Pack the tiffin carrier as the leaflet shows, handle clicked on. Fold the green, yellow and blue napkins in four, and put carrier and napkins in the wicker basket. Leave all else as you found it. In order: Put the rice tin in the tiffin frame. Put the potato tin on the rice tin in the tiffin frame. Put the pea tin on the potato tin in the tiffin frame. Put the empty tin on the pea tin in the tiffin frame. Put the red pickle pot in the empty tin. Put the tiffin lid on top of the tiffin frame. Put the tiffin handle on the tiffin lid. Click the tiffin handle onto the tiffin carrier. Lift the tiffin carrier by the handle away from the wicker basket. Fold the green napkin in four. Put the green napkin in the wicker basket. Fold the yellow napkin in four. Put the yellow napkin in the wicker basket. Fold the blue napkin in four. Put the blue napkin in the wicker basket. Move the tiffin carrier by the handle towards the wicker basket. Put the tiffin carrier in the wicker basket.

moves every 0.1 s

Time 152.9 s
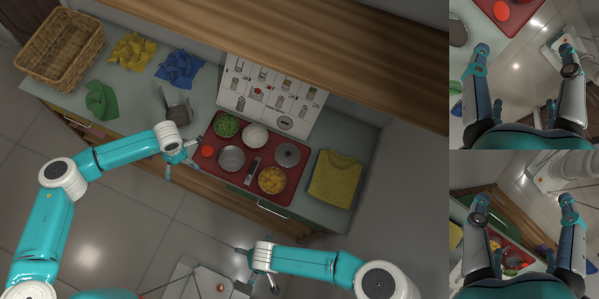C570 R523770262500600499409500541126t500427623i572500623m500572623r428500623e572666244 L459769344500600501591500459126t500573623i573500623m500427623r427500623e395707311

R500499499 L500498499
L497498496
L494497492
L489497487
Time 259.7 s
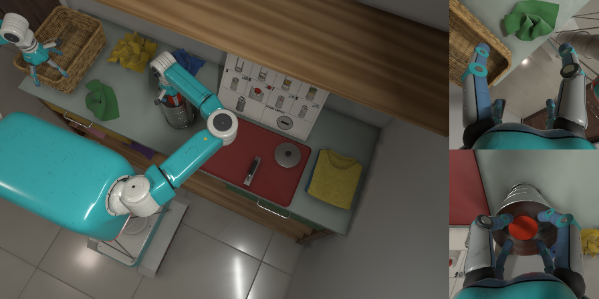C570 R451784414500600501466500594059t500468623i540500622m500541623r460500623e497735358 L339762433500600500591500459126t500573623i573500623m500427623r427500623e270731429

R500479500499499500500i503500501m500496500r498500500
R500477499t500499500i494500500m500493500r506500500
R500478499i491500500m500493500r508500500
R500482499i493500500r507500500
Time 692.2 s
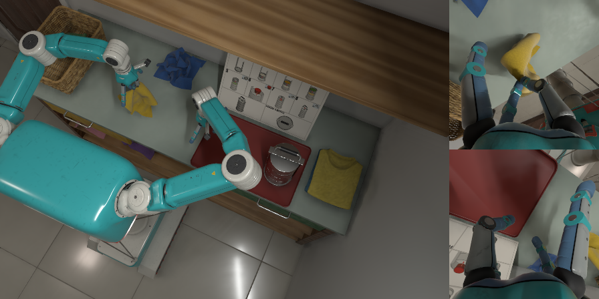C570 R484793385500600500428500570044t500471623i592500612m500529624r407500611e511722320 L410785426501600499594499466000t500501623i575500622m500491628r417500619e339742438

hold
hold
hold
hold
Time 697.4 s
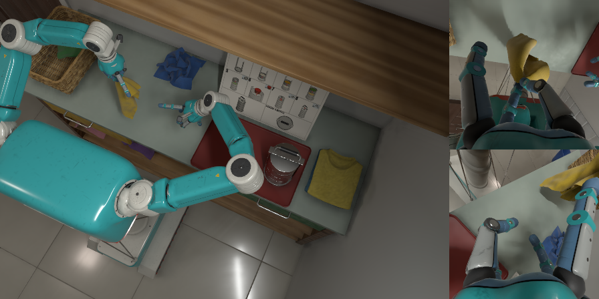C570 R457786394433573514517497599030t500478623i595500610m500521623r410500614e513729319 L407755418500600500587500549000t500499622i575500622m500491628r417500619e338719432

R492498501502505506500 L499493497500495500500e498490496
R492498501502505506500 L498493498500495500500e497488495
R492498500501505507500 L499493498500494500500e498489495
R492499501501505507500 L499493498500494500500
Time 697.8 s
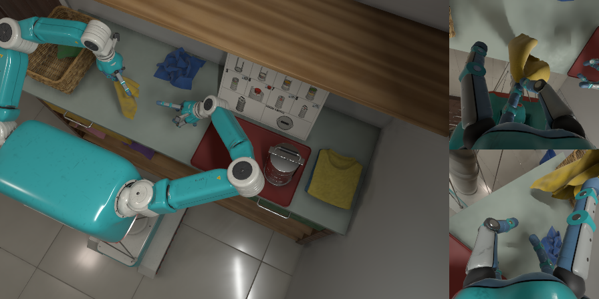C570 R453786395427566521525497597030t500478623i595500610m500521623r410500614e514731317 L406752417500600500583500556000t500499622i575500622m500491628r417500619e337714430

R491499501501505506500 L499493498500494500500
R491498501501505506500 L498493498500494500500
R492498501501505507500e503510496 L498492498500494500500
R492498501502505507500e503511496 L499493497500494500500
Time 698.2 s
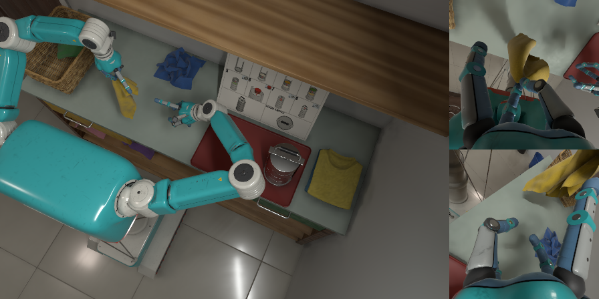C570 R449786396423558527532498595030t500478623i595500610m500521623r410500614e515734316 L406750416500600500578500563000t500499622i575500622m500491628r417500619e337712429

R492498501502505506500e503509495 L499494497500495500500
R492498501501504505500e503509496 L499494498500495500500
R494499501501504505500e502510498 L498494498500496500500
R495499500501503504500e502508497 L499495498500497500500
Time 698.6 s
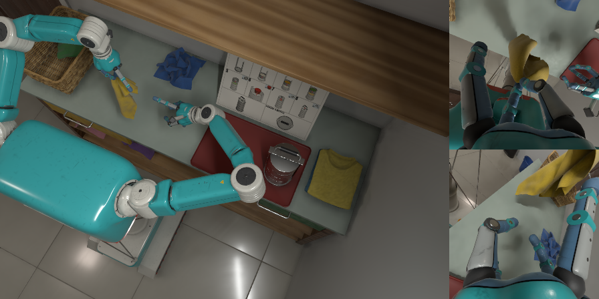C570 R446785397421551534539499592030t500478623i595500610m500521623r410500614e516738314 L406748416500600500573500569000t500499622i575500622m500491628r417500619e337711428

R495498500500503504500e502508497 L499495498501497500500
R496498500500502503500e502507497 L499496499501497500500
R497499500501501502500e501505499
Re501504499 L500498499
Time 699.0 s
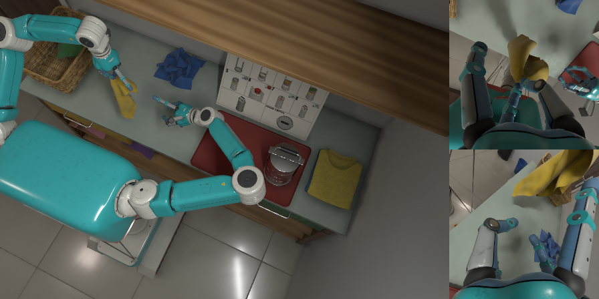C570 R445785397420547536542501591030t500478623i595500610m500521623r410500614e517741314 L406746415500600501570500571000t500499622i575500622m500491628r417500619e336710428

hold
hold
hold
hold
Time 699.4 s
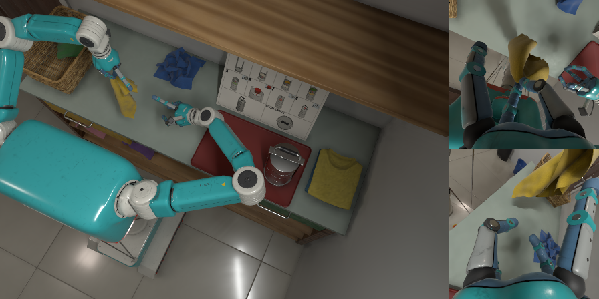C570 R445785397419547537542500591030t500478623i595500610m500521623r410500614e517741314 L406746415500600501570500571000t500499622i575500622m500491628r417500619e336710428

R498500499
R495502499501499500500 L499499499
R491504499502499500500e501509503
R489505499503498501500e501512504
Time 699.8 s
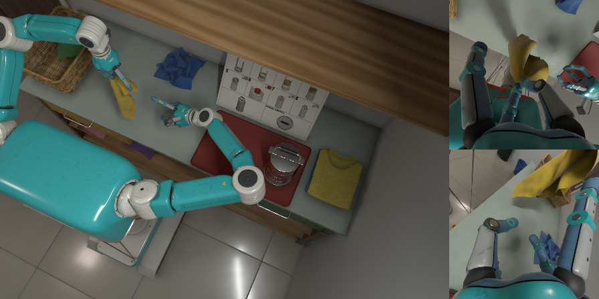C570 R443786397419546537541499591030t500478623i595500610m500521623r410500614e517743315 L405747415500600501570500571000t500499622i575500622m500491628r417500619e336710428

R487507499504497501500e501515506
R485508500505497500500e501518508
R483509500504498501500e500520508
R483510500504498501500e499520509
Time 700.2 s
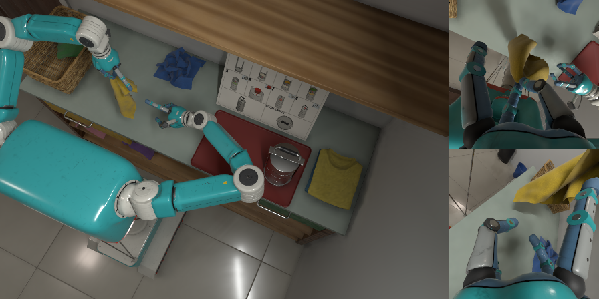C570 R437790397417543536537494593030t500478623i595500610m500521623r410500614e517751318 L405746415500600501570500571000t500499622i575500622m500491628r417500619e336710428

R484509500505497501500e499518508
R484509499505497501500
R484510499504497500500
R484509500504497500500
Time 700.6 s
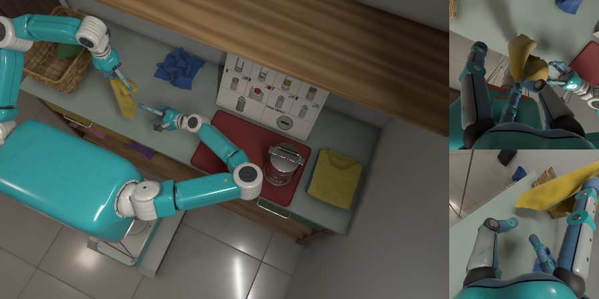C570 R430795398415540535533488594030t500478623i595500610m500521623r410500614e516757322 L405746415500600501570500571000t500499622i575500622m500491628r417500619e336710428

R483508500504497501500
R483508500503498501500
R483507502
R483506502
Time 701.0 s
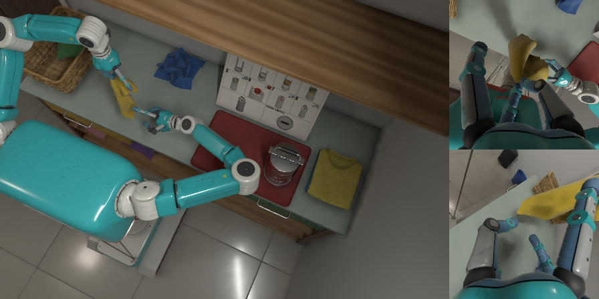C570 R423799398414537534531484594030t500478623i595500610m500521623r410500614e515762327 L406746415500600501570500571000t500499622i575500622m500491628r417500619e336710428

R484505501
R486504501
R489503502
R491503502
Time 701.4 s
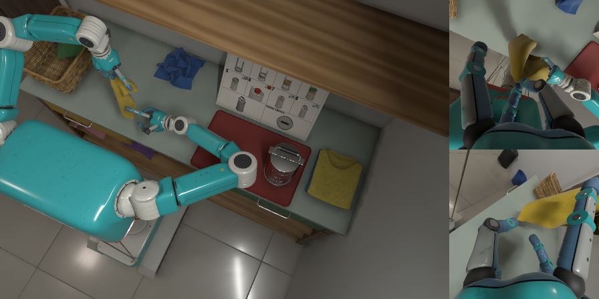C570 R416801399414538534531484594030t500478623i595500610m500521623r410500614e513762333 L405746415500600501570500571000t500499622i575500622m500491628r417500619e336710428

R493502501
R494500500
hold
R499499499
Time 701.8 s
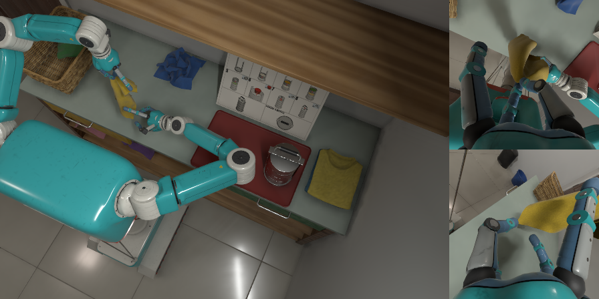C570 R414802400414538534531485594030t500478623i595500610m500521623r410500614e512762335 L405746415500600501570500571000t500499622i575500622m500491628r417500619e336710428

hold
hold
R499500499
R497500500
R495500500
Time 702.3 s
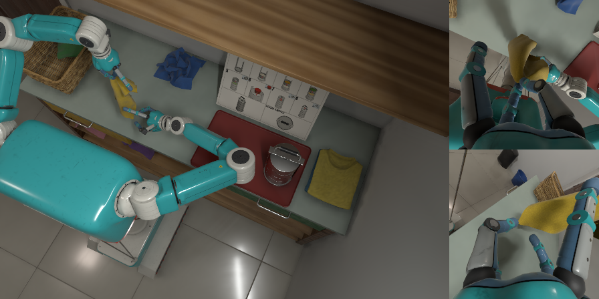C570 R413803400414538534531485594030t500478623i595500610m500521623r410500614e512762336 L406746415500600501570500571000t500499622i575500622m500491628r417500619e336710428

R494500501501500500500
R493501501
R492502501
R491502502
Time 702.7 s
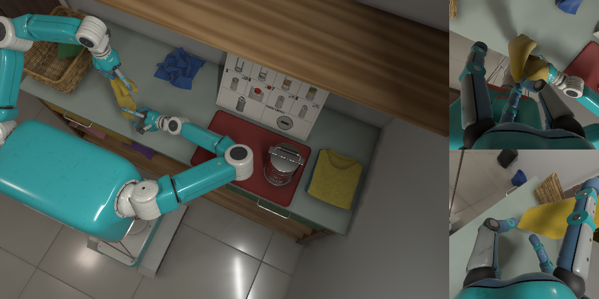C570 R410804401414537535531484594030t500478623i595500610m500521623r410500614e511762339 L406746415500600501570500571000t500499622i575500622m500491628r417500619e336710428

R491502502
R492502501
R493501501
R494501501
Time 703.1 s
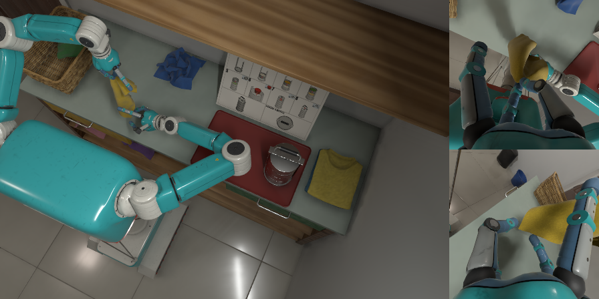C570 R407805402414537534531484594030t500478623i595500610m500521623r410500614e509762343 L405746415500600501570500571000t500499622i575500622m500491628r417500619e336710428

R495501501
R496500500
R497499500
hold
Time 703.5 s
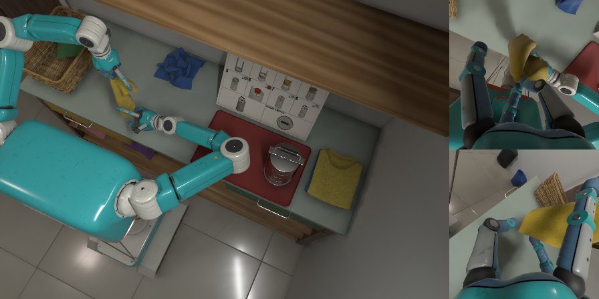C570 R406806402414537535531484594030t500478623i595500610m500521623r410500614e508761345 L405746415500600501570500571000t500499622i575500622m500491628r417500619e336710428

hold
hold
hold
hold
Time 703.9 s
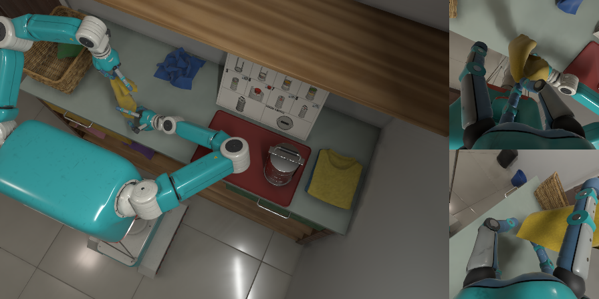C570 R406806402414537535531484594030t500478623i595500610m500521623r410500614e508761345 L405746415500600501570500571000t500499622i575500622m500491628r417500619e336710428

hold
Rt500503500i501500499m500497500r494500495
Rt500505500m500495500
Rt500505500r494500495
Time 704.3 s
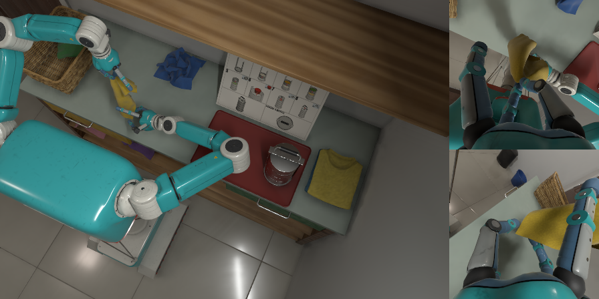C570 R406806402414537535531484594024t500481623i595500610m500519623r406500611e508761345 L405746415500600501570500571000t500499622i575500622m500491628r417500619e336710428

Rt500505500m500495500
Rt500505500m500495500
Rt500505500m500495500
Rt500505500m500495500
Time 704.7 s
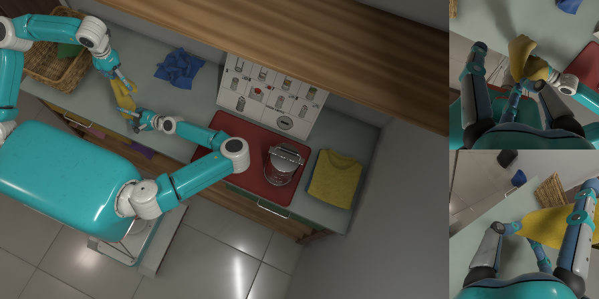C570 R406806402414537535531484594013t500487623i595500610m500514623r404500609e508761345 L405746415500600501570500571000t500499622i575500622m500491628r417500619e336710428

Rt500505500m500495500
Rt500505500m500495500
Rt500505500m500495500
Rt500505500m500494500
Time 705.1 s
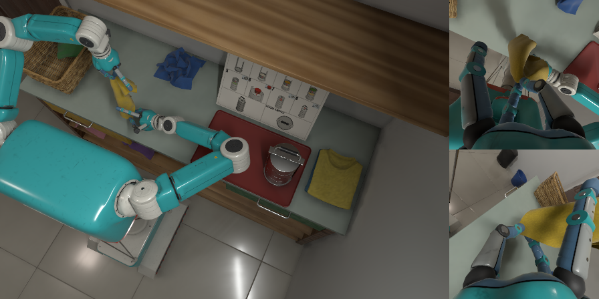C570 R406806402414537535531484594002t500493623i595500610m500509624r404500609e508761345 L405746415500600501570500571000t500499622i575500622m500491628r417500619e336710428

Rt500505500m500494500
Rt500505500m500493502
Rt500507499m500492501
Rt500507496m500487496
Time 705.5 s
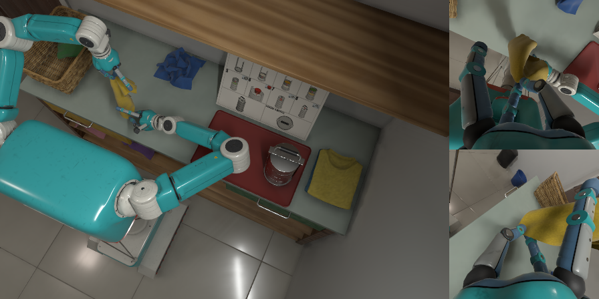C570 R406806402414537535531484594000t500496625i595500610m500507628r404500609e508761345 L405746415500600501570500571000t500499622i575500622m500491628r417500619e336710428

Rt500517489i499500500m500470482r502500502
Rt500526479i497500502m500457466r505500504
Rt500529476i495500504m500454459r507500506
Ri495500504
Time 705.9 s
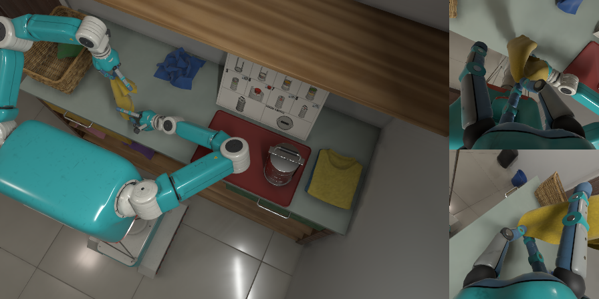C570 R406806402414537535531484594000t500497624i589500615m500504627r408500613e508761345 L406746415500600501570500571000t500499622i575500622m500491628r417500619e336710428

Ri497500503m500455459r505500504
Ri498500502r505500504
R499499499i498500501r505500503
Ri498500501
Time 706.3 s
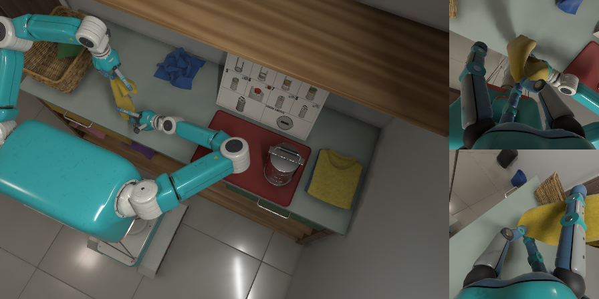C570 R406806402414537535531484594000t500497623i585500618m500504627r414500617e508761345 L405746415500600501570500571000t500499622i575500622m500491628r417500619e336710428

Rr502500501
Rr504500502
Rr505500503
Rr505500503
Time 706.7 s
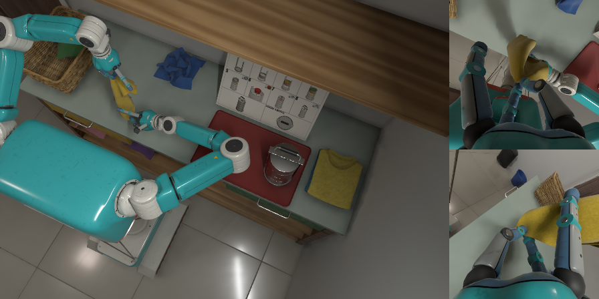C570 R406806402414537534531484594000t500497623i580500620m500504627r419500619e508761345 L406746415500600501570500571000t500499622i575500622m500491628r417500619e336710428

Rr505500502
hold
Rr502500501
R501497499499500499500r502500501 L499499500
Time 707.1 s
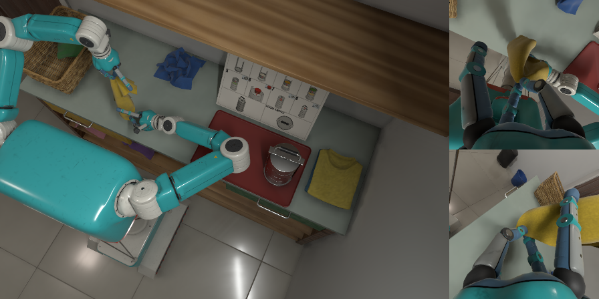C570 R406806402414538535531484594000t500498623i580500621m500504627r422500621e508761345 L405746415500600501570500571000t500499622i575500622m500491628r417500619e336710428

R503495498499501499500r502500501 L497500500
R505493497498502499500 L495502501
R506491497497502499500 L494503502
R509489496496502498500 L492503502
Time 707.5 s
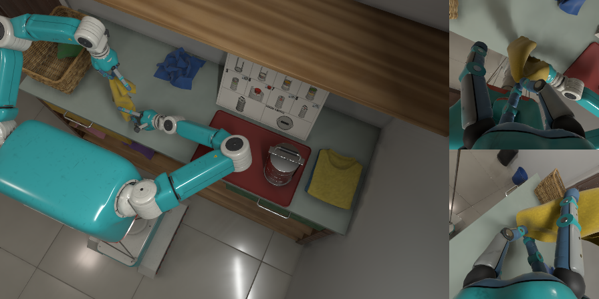C570 R408803401416541535533487594000t500498623i580500621m500504627r424500622e508756344 L404748416500600501570500571000t500499622i575500622m500491628r417500619e335710429

R511488495495503498500 L491504502
R511486495494503497500 L491505503
R511486495494503497500 L490505503
R511486495495503497500 L490505503
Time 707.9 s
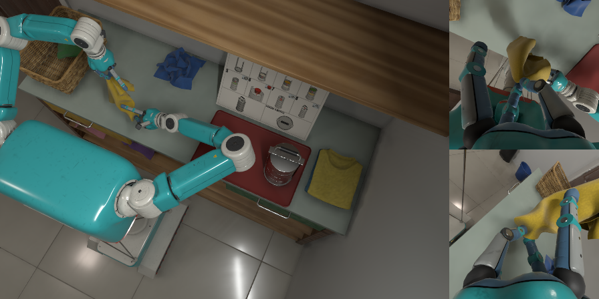C570 R413798399419547535537494593000t500497623i580500621m500504627r424500622e510745341 L399751418500600501570500571000t500499622i575500622m500491628r417500619e331712431

R511486496495504497500 L491506503
R511486497494504497500 L491506503
R509486497495504497500 L490506503
R509486497496503496500e496473493 L491505503500499500500
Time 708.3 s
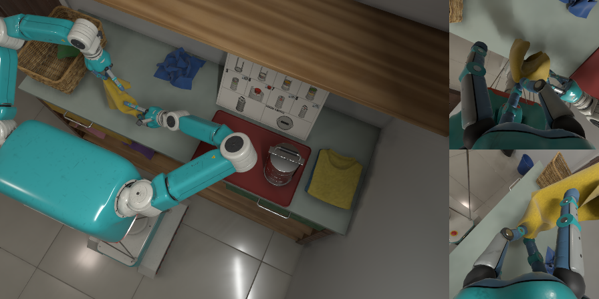C570 R418793398423553536542499591000t500498623i580500621m500504627r424500622e509734337 L396754420500600501570500571000t500499622i575500622m500491628r417500619e326714433

R508485498497501495500e494473494 L491505503500498500500
R507485498497500494500e493475495 L491506503499497500500
R506486498497500493500 L491506503499496500500
R506485499497500493500 L491507502500496500500
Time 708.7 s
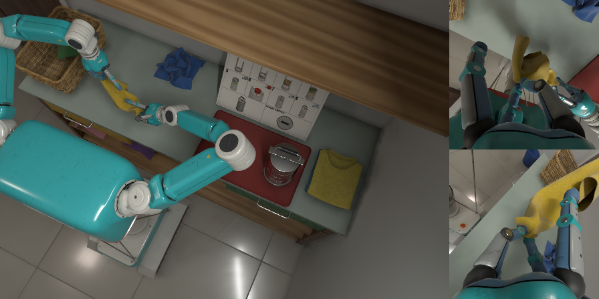C570 R421787397429562533542500591000t500497623i580500621m500504627r424500622e507723335 L392757421500600500567500575000t500499622i575500622m500491628r417500619e322715434

R506485499497500494500 L492507503500496500500
R505485499497500494500 L492506503500496500500
R505485499497499493500 L492507502500497500500
R505485500497499493500 L491507502500497500500
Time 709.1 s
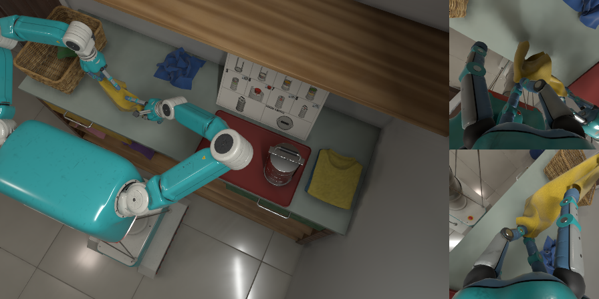C570 R424781397435570530541500591000t500498623i580500621m500504627r424500622e504715333 L389761423500600500563500578000t500499622i575500622m500491628r417500619e319717435

R505485500497500493500 L492507503500496500500
R504486499497500494500 L493506503500496500500
R503488499498500495500 L493505502500497500500
R503490499499500496500 L494504501500498500500
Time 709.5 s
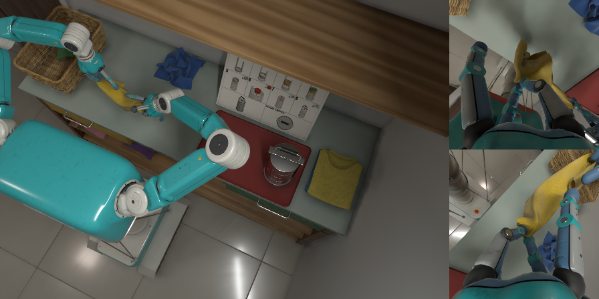C570 R426776397441576527542500591000t500497623i580500621m500504627r424500622e501709331 L386764424500600500559500581000t500499622i575500622m500491628r417500619e315718436

R503491499498500496500 L495503501500498500500
R502493499 L496502501500498500500
R501495500499500498500 L497501500
R501496500
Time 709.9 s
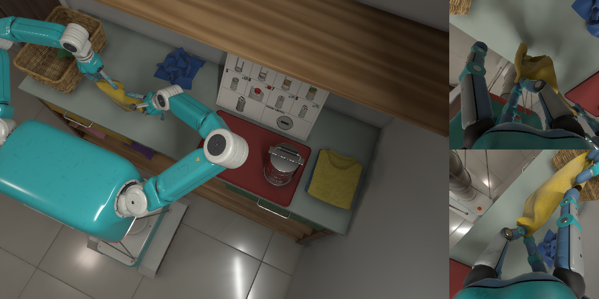C570 R427774397444579525542500591000t500497623i580500621m500504627r424500622e500707330 L384765425500600499557500582000t500499622i575500622m500491628r417500619e313719437

hold
hold
hold
Lt500478481i501500500m500545460r497500498
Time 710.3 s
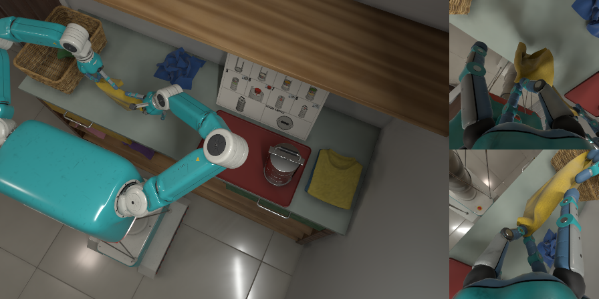C570 R427774397444579525541500591000t500497623i580500621m500504627r424500622e500707330 L384765425500600499557500582000t500499622i575500622m500491628r417500619e313719437

Lt500492491i508500496m500529477r496500497
Lt500512500i514500492m500502492r491500493
Lt500522502i516500490m500488495r492500494
Lt500524503i513500491m500485495r492500494
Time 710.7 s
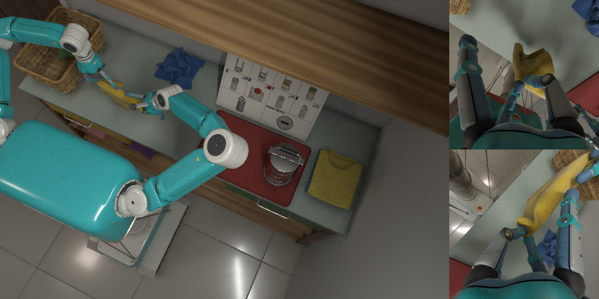C570 R427774397444579525541500591000t500497623i580500620m500504627r424500622e500707330 L384765425500600499557500582010t500512622i589500614m500489622r413500616e313719437

Lt500518502i509500493m500484499
Lt500506501m500492501
Li503500497
Lt500498500m500500501r497500497
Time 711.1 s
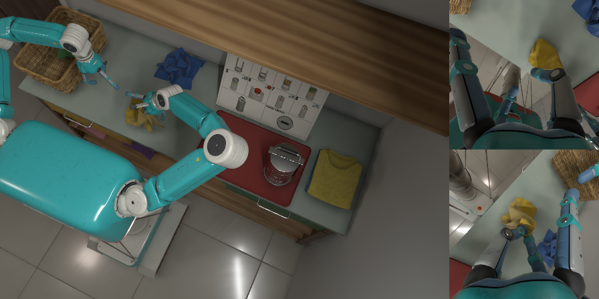C570 R427774397444579525541500591000t500498623i580500620m500504627r424500622e500707330 L384765425500600499557500582032t500523623i595500609m500477623r410500614e313719437

Lr497500497
Lm500501500
hold
hold
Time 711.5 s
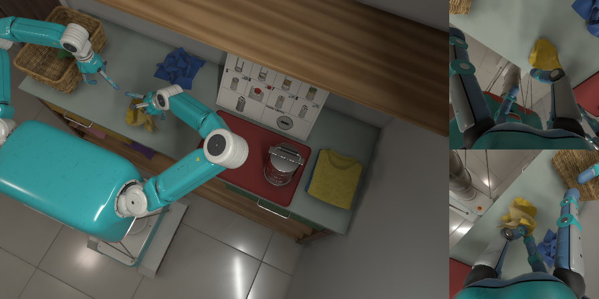C570 R427774397444579525541500591000t500498623i580500620m500504627r424500622e500707330 L384765425500600499557500582030t500522623i596500608m500478623r410500614e313719437

R499497499500500499500 L498499500500499499500
R499496499 L497498501499498498500
R499495500499500498500 L495498502499498498500
R499494500499500498500 L494498502499498497500
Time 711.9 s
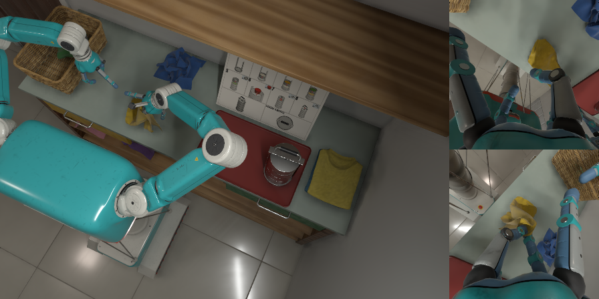C570 R427773397446580525541500591000t500498623i580500620m500504627r424500622e499706330 L383765426502600498555500584030t500522623i596500608m500478623r410500614e311720437

R498492500499500497500 L492498502498497496500
R498491500499501496500 L491497503497496495500
R498490500498501496500 L490496503497496494500
R498490500498500496500 L491497503497496494500
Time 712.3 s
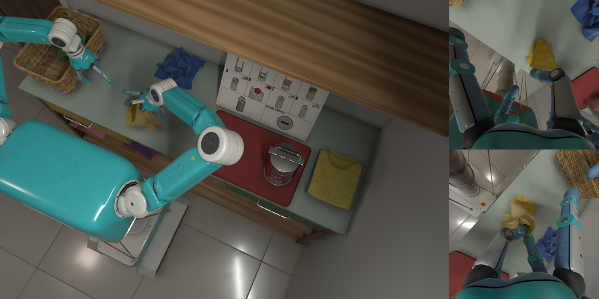C570 R427769397450584523542500591000t500498623i580500620m500504627r424500622e496703331 L379764427511599495550499587030t500522623i596500608m500478623r410500614e304721437

R498490500498500496500e491490502 L491497503497496495500
R498491500499500496500e491490501 L491497503498496495500
R498491500499500496500e492492501 L491498503498496495500
R498490500498500497500e493493502 L493499502497496495500
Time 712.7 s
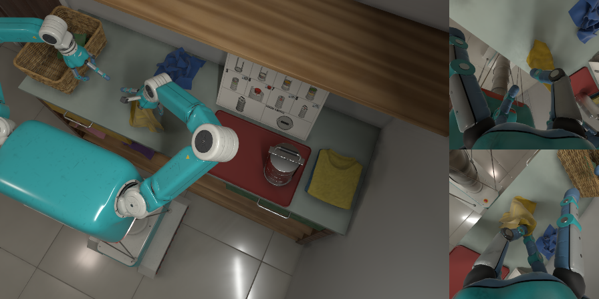C570 R426766398455587521542500591000t500498623i581500620m500504627r424500622e493699331 L376764429519598492545499590030t500522623i596500608m500478623r410500614e296723436

R498490501498500497500 L494500502497496495500
R498491501499500496500 L494501501497497495500
R498491500499500496500 L494501500498498494500
R498490500498500496500 L495501500498498493500
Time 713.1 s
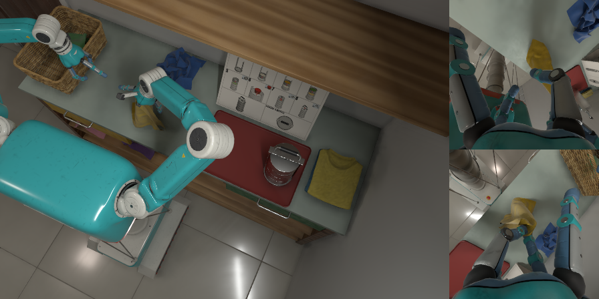C570 R425762398460590519542500591000t500498623i581500620m500504627r424500622e490696332 L374764429527596489541499591030t500522623i596500608m500478623r410500614e289725435

R498491500498500496500 L496503500498498493500
R498491500498500496500 L497504500498498494500
R498490501499500496500 L498504499498498494500
R497491500499500496500 L499505498498498493500
